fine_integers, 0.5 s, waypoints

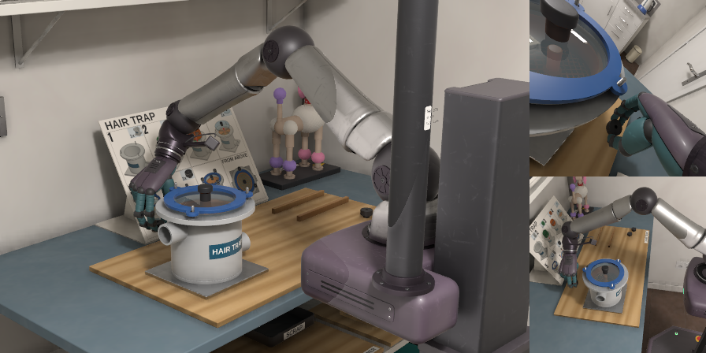R 636 105 88, 0 0 -100, -22 98 0, 22, tips 15 28 124, 24 65 126, 6 64 125, -9 40 58, -21 40 53. Base. Camera -712 1014 685, 71 -64 -29, -67 -74 0
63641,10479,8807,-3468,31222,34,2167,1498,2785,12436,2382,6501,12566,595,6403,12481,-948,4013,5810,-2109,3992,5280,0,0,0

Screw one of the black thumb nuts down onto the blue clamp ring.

61959,10241,20968,-6055,30801,25,722,1598,4001,12111,2270,5862,12406,586,6007,12352,-968,4183,5650,-2108,4051,5146,1,2,0
